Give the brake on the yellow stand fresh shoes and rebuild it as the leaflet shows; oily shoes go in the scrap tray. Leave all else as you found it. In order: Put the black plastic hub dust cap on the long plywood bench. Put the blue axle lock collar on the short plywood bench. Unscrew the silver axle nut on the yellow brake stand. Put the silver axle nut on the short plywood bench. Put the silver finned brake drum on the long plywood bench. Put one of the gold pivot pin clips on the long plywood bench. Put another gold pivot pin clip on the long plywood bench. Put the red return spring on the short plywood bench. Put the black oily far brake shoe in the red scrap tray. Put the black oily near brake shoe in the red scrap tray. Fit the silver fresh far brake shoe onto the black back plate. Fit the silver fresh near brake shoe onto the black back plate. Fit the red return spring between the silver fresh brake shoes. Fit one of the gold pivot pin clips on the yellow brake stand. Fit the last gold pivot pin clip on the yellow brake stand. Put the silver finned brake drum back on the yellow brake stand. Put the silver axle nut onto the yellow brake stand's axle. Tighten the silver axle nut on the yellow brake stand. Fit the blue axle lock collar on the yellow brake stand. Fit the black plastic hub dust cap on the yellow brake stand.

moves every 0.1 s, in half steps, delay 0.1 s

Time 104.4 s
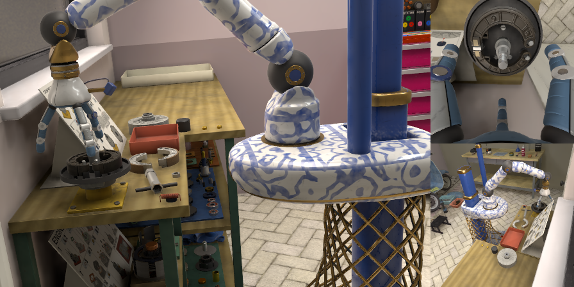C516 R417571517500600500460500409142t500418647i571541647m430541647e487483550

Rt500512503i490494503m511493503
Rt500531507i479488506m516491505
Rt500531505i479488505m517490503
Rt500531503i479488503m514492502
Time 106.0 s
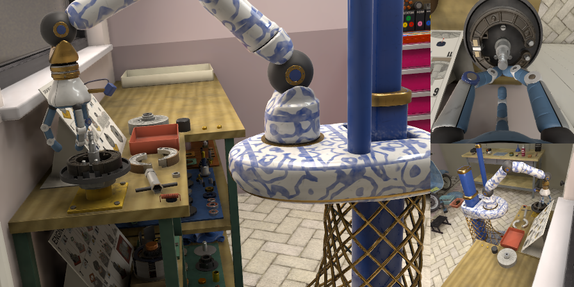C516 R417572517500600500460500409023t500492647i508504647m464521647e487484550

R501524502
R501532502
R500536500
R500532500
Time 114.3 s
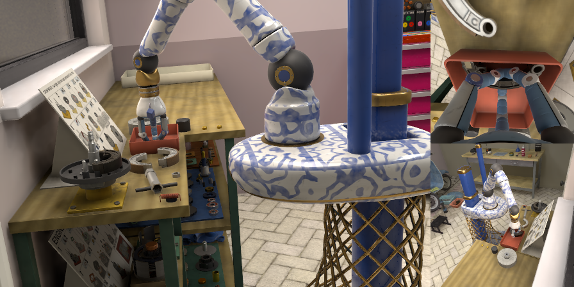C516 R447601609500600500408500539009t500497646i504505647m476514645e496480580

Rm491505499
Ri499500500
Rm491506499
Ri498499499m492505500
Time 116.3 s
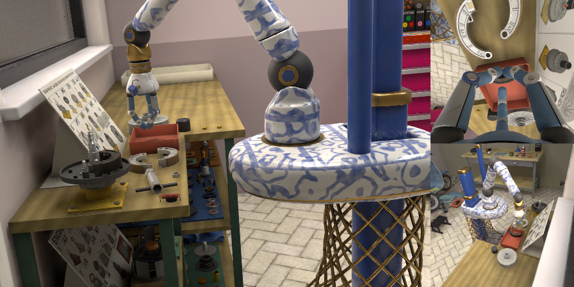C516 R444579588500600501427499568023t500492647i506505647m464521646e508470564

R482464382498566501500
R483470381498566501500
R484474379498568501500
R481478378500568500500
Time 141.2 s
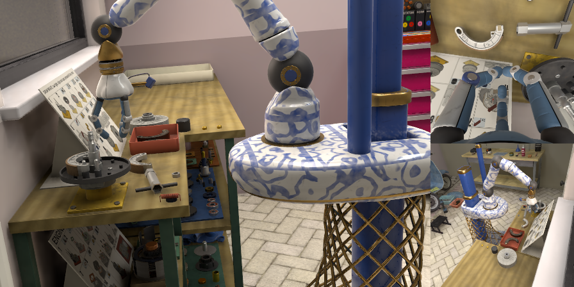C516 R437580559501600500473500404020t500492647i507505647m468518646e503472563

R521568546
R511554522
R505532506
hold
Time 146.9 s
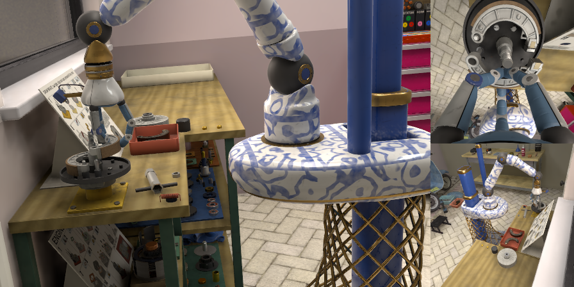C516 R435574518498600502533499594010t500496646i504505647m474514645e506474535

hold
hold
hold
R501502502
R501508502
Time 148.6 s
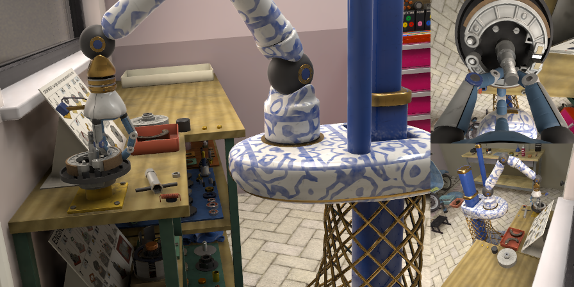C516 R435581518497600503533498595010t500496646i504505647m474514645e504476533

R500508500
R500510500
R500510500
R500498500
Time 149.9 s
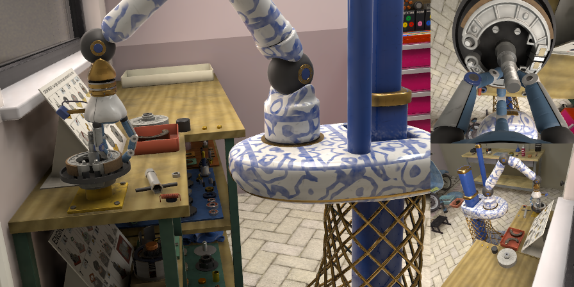C516 R435582518497600503533498595016t500493646i506505647m470516645e503476533

Rm495504500
Rm501500501
Rm504499501
hold
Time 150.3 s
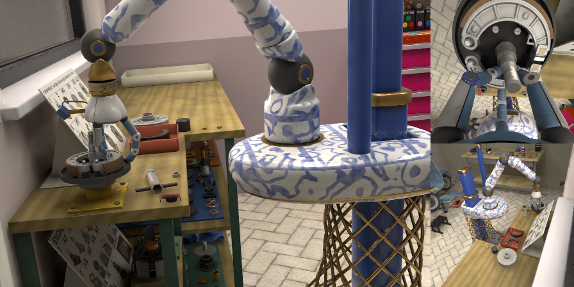C516 R435582518497600503533498595023t500492647i507505647m464520646e503476533

hold
hold
R494500499
R489500498
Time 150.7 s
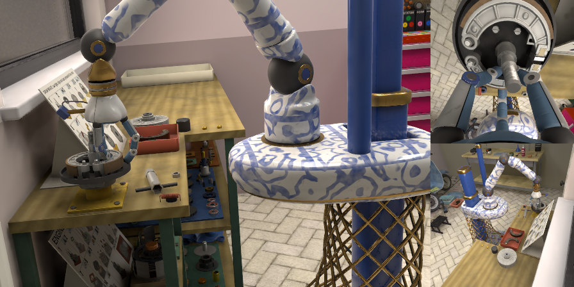C516 R434582518497600503533498595021t500492647i507505647m467519646e503476533

R487500499
R489498498
R493498500m501499501
R497500500m504497501
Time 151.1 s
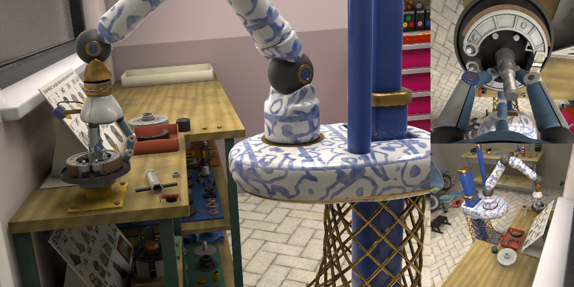C516 R432582518497600503533498595023t500491647i507505647m465520647e502477533

R503500500m507496500
R507498500m510494499
R506490501m510494497
R503480500
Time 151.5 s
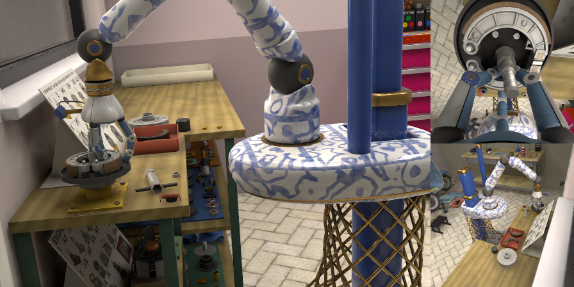C516 R433581518497600503533498595019t500491647i507505647m469518648e503476533

R500466500m505498497
R497458500m503499497
R497470500m501501498
Rm496503501
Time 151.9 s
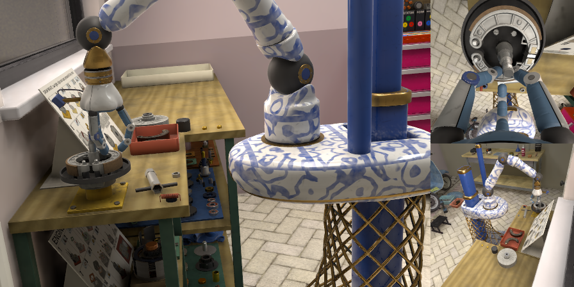C516 R433574518497600503532499595017t500491647i507505647m472516644e505474534

hold
Rm497501502
R503496500500496500500t500490500i509504500m512492502
R509474496502480499500t500486500i512507500m512493501
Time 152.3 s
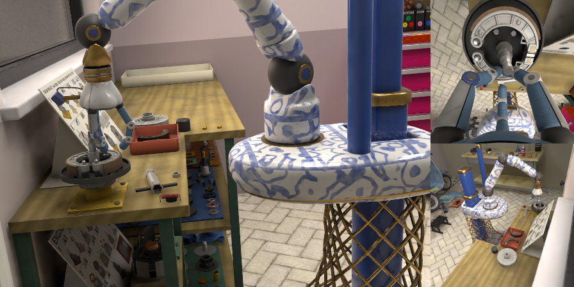C516 R433574518497600503532498595020t500490647i508505647m470518647e506474535

R519452492506460498500i511506500
R534448485511434495500
R546458479513416493500
R551470475513406491500
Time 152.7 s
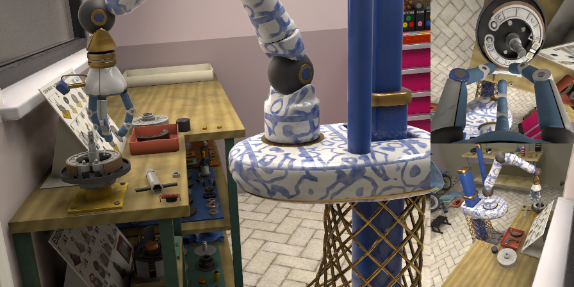C516 R440565515497600508487492599029t500478647i519511647m480512647e512471537

R553478474515404489500
R551486475515406487500
R550494476515408484500
R548504478514406482500
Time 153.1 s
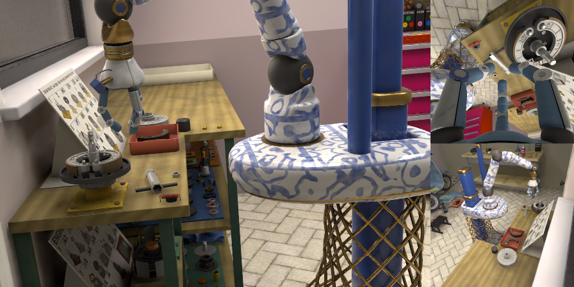C516 R451561510497599517425487565029t500478647i519511647m480512647e517468539

R546512479514406482500
R542518480515408479500
R538526480515408477500
R533534484514410475500
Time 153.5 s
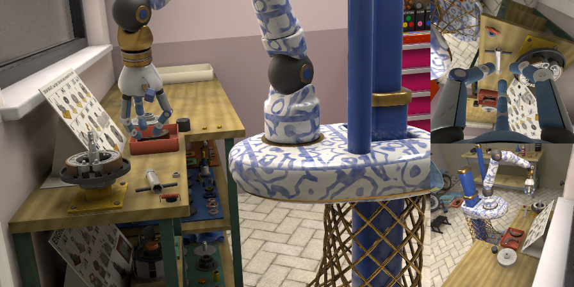C516 R460565506496597525400496500029t500478647i519511647m480512647e518468537

R529540486514410472500
R525544487513410471500
R521550488515410469500
R519554492514412468500
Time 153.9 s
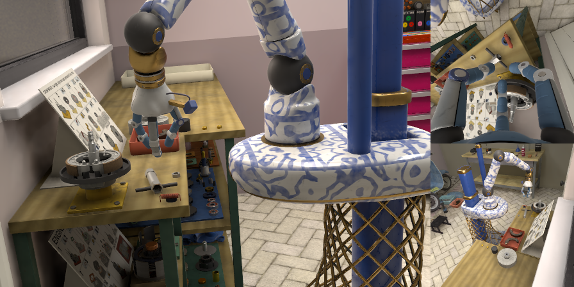C516 R466575503497594533424519438029t500478647i519511647m480512647e514471533

R514558492514412465500
R509562496514412465500
R506568495514416465500
R505564496511434470500
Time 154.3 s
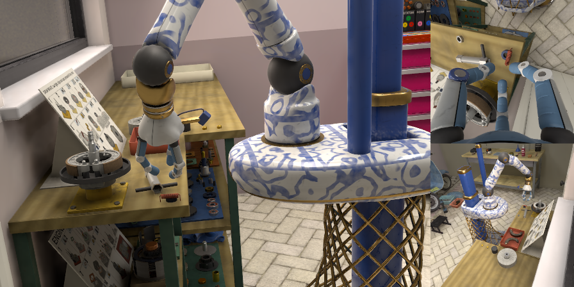C516 R469588502496591541484540410029t500478647i519511647m480512647e506477526

R502554499508456480500
R500532500505476489500
R500510500
hold
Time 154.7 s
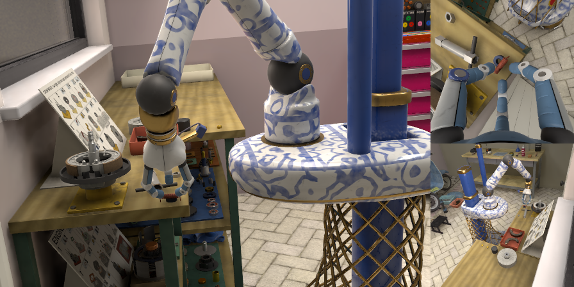C516 R469596502496590544507544411029t500478647i519511647m480512647e501482523

hold
R497508502500508500500
R495518506500514500500
R494522509500514500500
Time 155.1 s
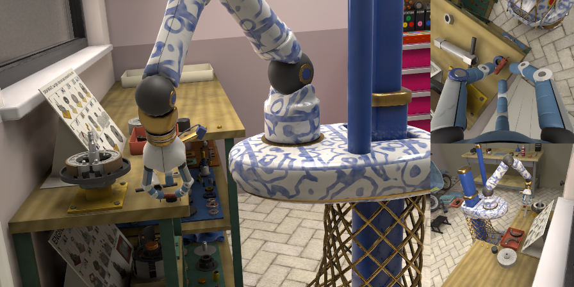C516 R468598503499590544502544410029t500478647i519511647m480512647e500483523

R498522511500510500500
R500518510
R500514507
hold
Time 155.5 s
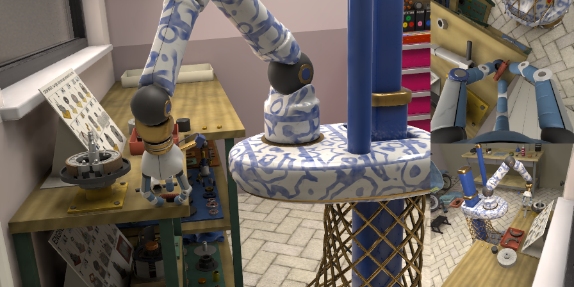C516 R468601505501590544498544410028t500478647i519510647m481511647e498485522

hold
Ri501501500
hold
Rt500503500i498500500m502499500
Rt500505500i496499501m504498501
Rt500505500
R500500503t500505500i496498500m504498500
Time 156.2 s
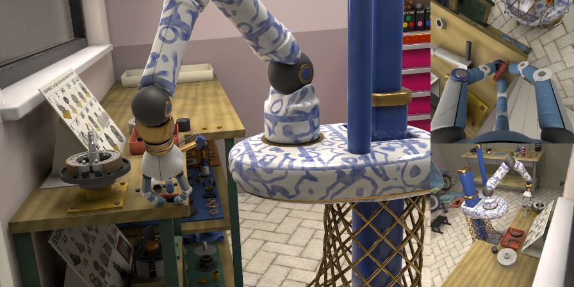C516 R468602505501590544498544410022t500481647i517509646m483509647e498485522

Rt500501500i495498500m505498500
Rt500503498i496498498m505498498
Rt500508496i491495495m510495495
Rt500513494i487492492m514492491
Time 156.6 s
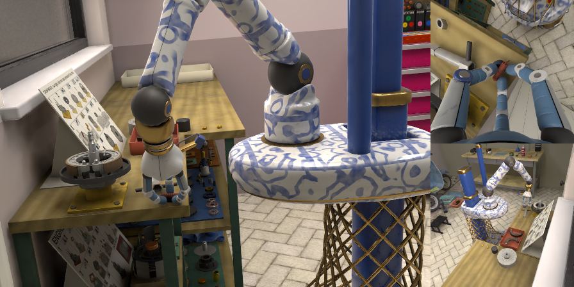C516 R468602505501590544498544410015t500482647i512508646m488508646e498485522

Rt500513494i488492492m513492491
Rt500513494i491493494m509492494
hold
hold
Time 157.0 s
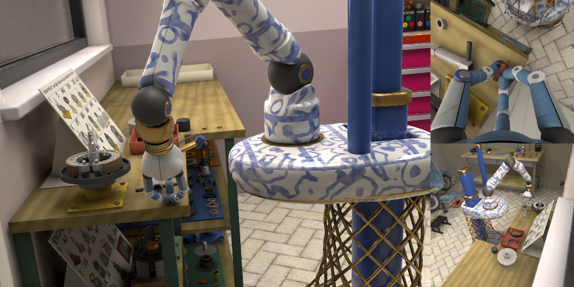C516 R468602505501590544498544410006t500484646i507506643m494506643e498485522

hold
hold
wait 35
R500478500
R496452501497500500500
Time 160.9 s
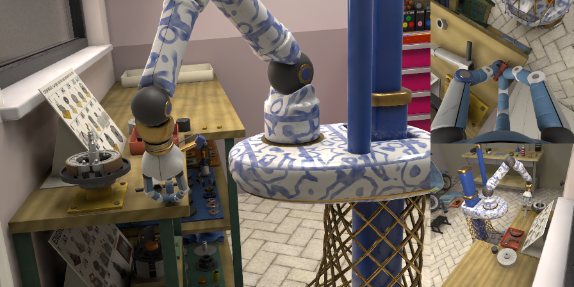C516 R468601505501590544498544410006t500485646i507506643m494506643e498484523

R478424511496500501500
R456404522496498501500
R438394530494496502500
R425392537495494504500
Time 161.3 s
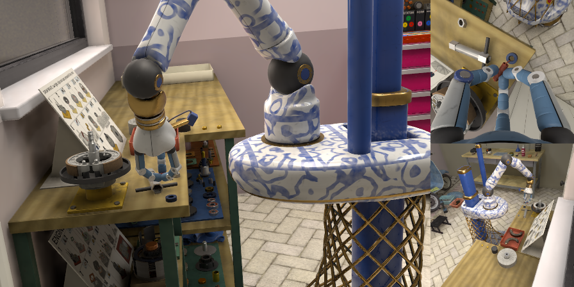C516 R461584508500591541499541409006t500485646i507506643m494506643e504476532

R417400543495492504500
R410406546492492503500
R399424551492494503500
R394450552494494505500
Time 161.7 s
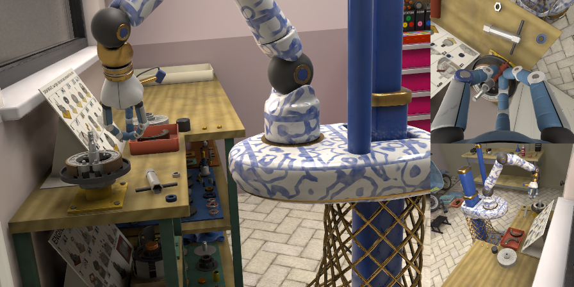C516 R443563517495593535503536407006t500485646i507506643m494506643e505473540

R410512543495494506500
R436566531496494505500
R467582516497496502500
R489570505
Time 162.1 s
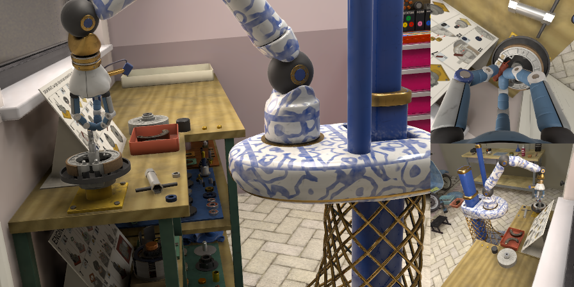C516 R426568525492595532506532405006t500485646i507506643m494506643e496478542

R500540500
R500514500
hold
hold
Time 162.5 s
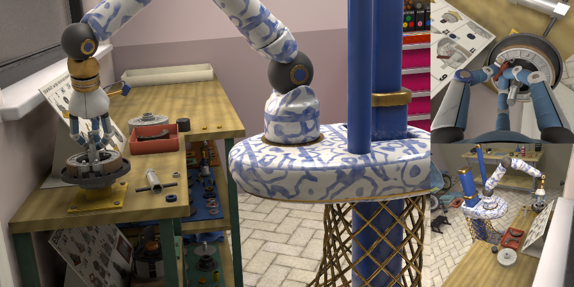C516 R425575525491595531506532405006t500485646i507506643m494506643e494479541

R499502498498500501500
R499504498
R499506498
R500508500
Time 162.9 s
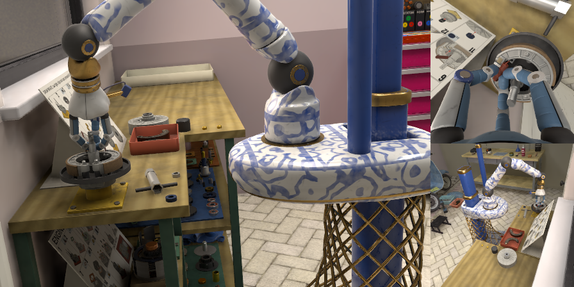C516 R425576525491595530506531405006t500485646i507506643m494506643e494480541

R500508500
R500508500
R497506500499498498500
hold
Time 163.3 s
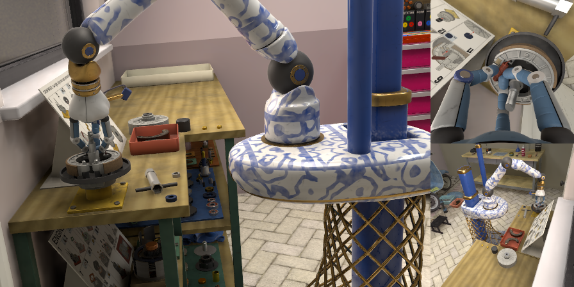C516 R425577525491595530506531405006t500485646i507506643m494506643e493480541

R496506501499500496500
R497502500500500493500
R498502501500502493500
R500504500501504494500
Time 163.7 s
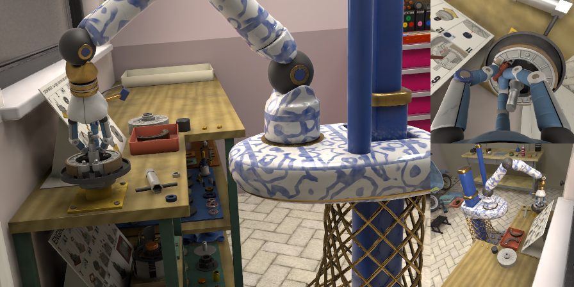C516 R425578525495595530508530405006t500485646i507506643m494506643e491482541

R503504500500500497500
R502504499500494500500
R503504500500496500500
R503504500499502498500
